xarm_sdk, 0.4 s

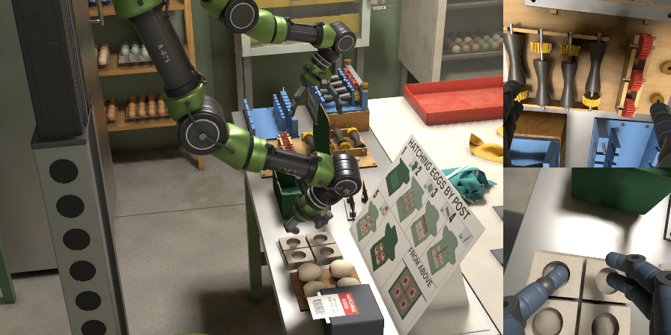R 437 -110 60, 2 57 -82, 95 23 19, 38, tips 0 -28 146, 12 27 146, -12 27 146. L 565 375 145, 0 0 -100, -100 0 0, 126, tips 0 75 145, 12 -74 147, -12 -74 147. Base. Camera 146 -1567 1051, 10 87 -48, 99 -13 -4
right.set_servo_cartesian([437.3, -110.0, 60.4, 167.1, -32.6, 110.9])
right.set_gripper_position(258)
right.move_thumb(0.0, -28.4, 145.7)
right.move_index(11.5, 26.9, 146.3)
right.move_middle(-11.5, 26.9, 146.3)
left.set_servo_cartesian([565.0, 375.0, 145.1, 179.9, 0.0, -90.0])
left.set_gripper_position(850)
left.move_thumb(0.0, 75.2, 145.4)
left.move_index(11.5, -74.1, 146.5)
left.move_middle(-11.5, -74.1, 146.5)
base.move(0.0, 0.0, 0.0)

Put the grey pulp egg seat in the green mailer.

right.set_servo_cartesian([435.4, -110.1, 29.5, 167.5, -33.1, 111.2])
right.set_gripper_position(259)
right.move_thumb(0.0, -27.7, 145.1)
right.move_index(11.5, 27.1, 146.3)
right.move_middle(-11.5, 27.1, 146.3)
left.set_servo_cartesian([565.1, 375.0, 144.9, 179.9, 0.0, -90.0])
